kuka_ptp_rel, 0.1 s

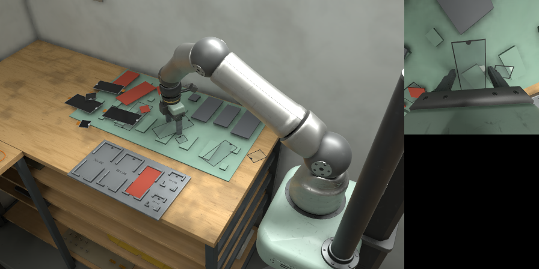R joints -2 57 -27 85 31 46 84, 614 -159 22, 0 0 -100, -87 50 0, 77. Torso joints 590. Base. Camera -19 728 990, 36 -63 -69, -87 -49 -1

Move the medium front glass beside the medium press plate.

GRIP(64.2)
